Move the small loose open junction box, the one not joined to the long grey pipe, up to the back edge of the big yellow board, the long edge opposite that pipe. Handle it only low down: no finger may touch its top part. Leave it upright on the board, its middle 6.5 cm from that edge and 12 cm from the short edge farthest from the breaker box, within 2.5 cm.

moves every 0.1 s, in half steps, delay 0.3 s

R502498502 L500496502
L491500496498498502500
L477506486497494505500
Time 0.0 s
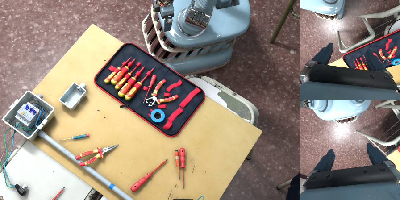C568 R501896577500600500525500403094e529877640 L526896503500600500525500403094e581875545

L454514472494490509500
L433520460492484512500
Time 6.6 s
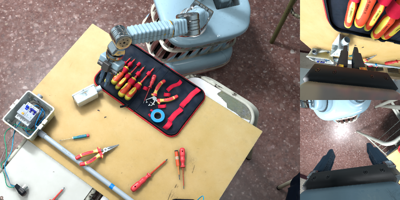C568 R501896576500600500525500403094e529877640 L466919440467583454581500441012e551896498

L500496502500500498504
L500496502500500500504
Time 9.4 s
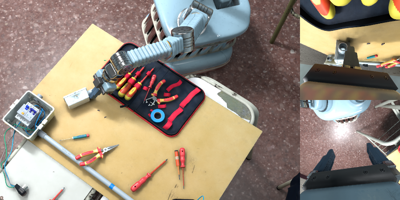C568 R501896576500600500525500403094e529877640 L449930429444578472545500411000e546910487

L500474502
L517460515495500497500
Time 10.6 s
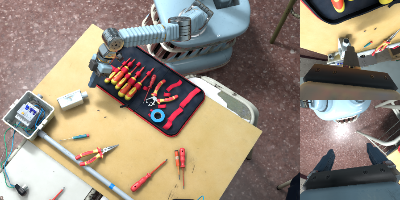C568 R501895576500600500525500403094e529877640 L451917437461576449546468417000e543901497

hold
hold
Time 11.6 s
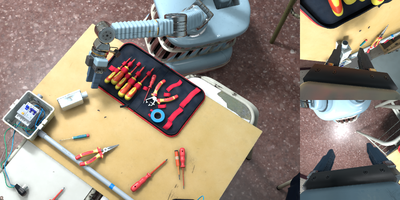C568 R501895576500600500525500403094e529877640 L450919438475572435544448426049e539900500

L488510500471492473500
L488510502471492475500
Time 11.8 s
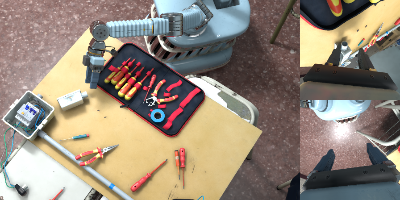C568 R501896576500600500525500403094e529877640 L449920438483567428541438433049e535901501

L488510502473492475500
L490508502473492475500
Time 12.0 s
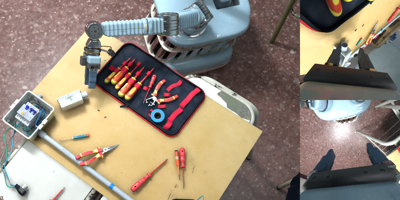C568 R501896576500600500525500403094e529877640 L448921438491561421536428441049e530903503

L490508502473492475500
L490506502473494477500
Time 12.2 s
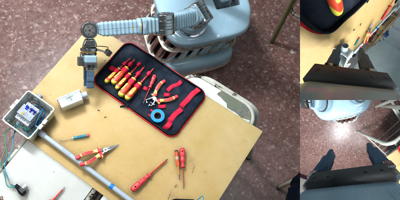C568 R501896576500600500525500403094e529877640 L447923438498553415531420449049e526905504

L491504504478494482500
L494502503485496486500
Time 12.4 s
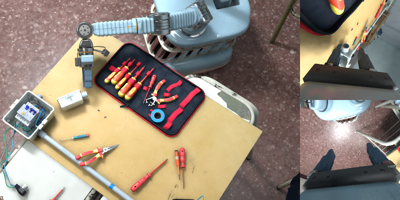C568 R501896576500600500525500403094e529877640 L446924438505545411524413457049e522907506

L496498503491498494500
L500496502495500497500
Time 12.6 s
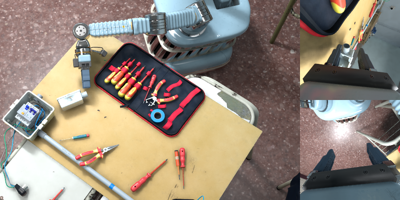C568 R501896576500600500525500403094e529877640 L444925438510537407518408466049e518910508

hold
hold
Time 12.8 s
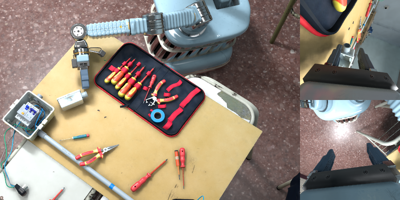C568 R501896576500600500525500403094e529877640 L444926438512532406515406470049e515912509

L505500495498500498500e498508490
L508504488495498497500
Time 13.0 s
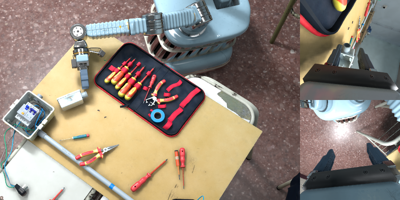C568 R501896576500600500525500403094e529877640 L444926438513531406514405471049e515912509

L510508480495498497500
L510506476496500499500
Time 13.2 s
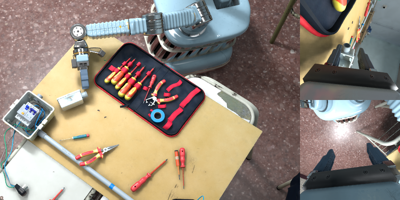C568 R501896576500600500525500403094e529877640 L444926438513531406514405471049e515912509

L508504476498500498500
L506502478
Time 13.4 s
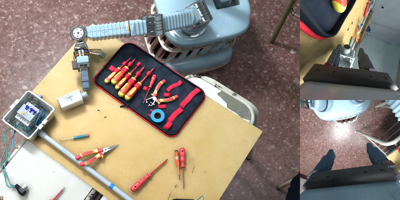C568 R501896576500600500525500403094e529877640 L445927436514529405513405473049e515913508

L505502481
L505500483
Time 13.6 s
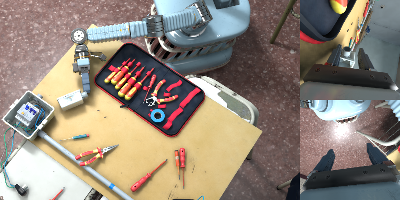C568 R501896576500600500525500403094e529877640 L445928434514528405512404474049e515914507

hold
hold
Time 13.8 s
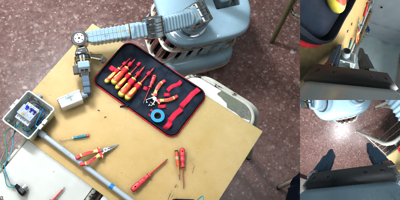C568 R501896576500600500525500403094e529877640 L446928431514528405512404474049e515914506

L500496502
hold
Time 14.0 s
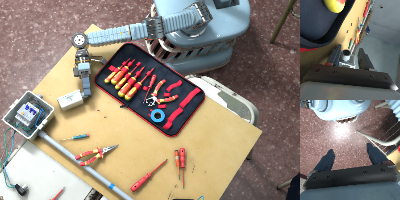C568 R501896576500600500525500403094e529877640 L446929430514528405512404474049e515915505

hold
L502496502498500500495
hold
L502496502500500500495
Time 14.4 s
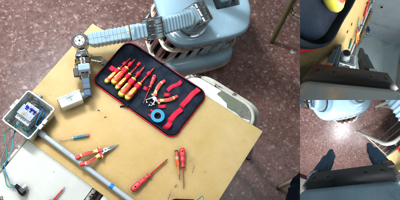C568 R501896576500600500525500403094e529877640 L446929429514528405512404474049e515915505

L501496504
L501496504500500500495
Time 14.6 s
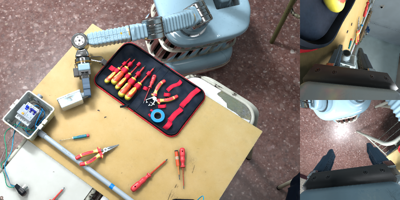C568 R501896576500600500525500403094e529877640 L446929429514527405512404475044e515915505

hold
L500496502500500500495
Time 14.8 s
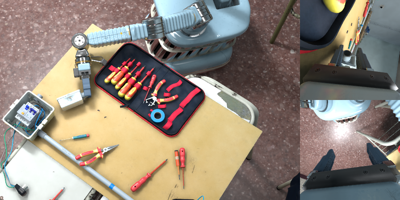C568 R501896576500600500525500403094e529877640 L446929429514527405512404474039e515915505

hold
L500496502500500500495
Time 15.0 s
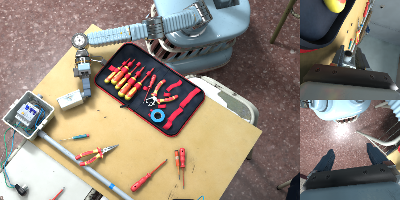C568 R501896576500600500525500403094e529877640 L446929429514527405512404474034e515915505

L502494502
L502494502498500500495
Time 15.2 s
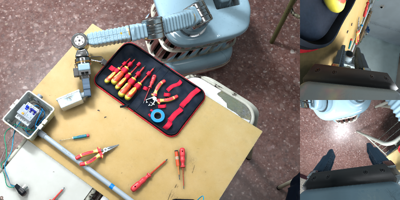C568 R501896576500600500525500403094e529877640 L446929429514527405512404474029e515915505

hold
L502496502500500502495
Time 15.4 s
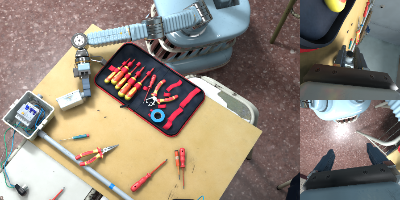C568 R501896576500600500525500403094e529877640 L446929429514528405512404474025e515915505

L502496502500500502504
hold
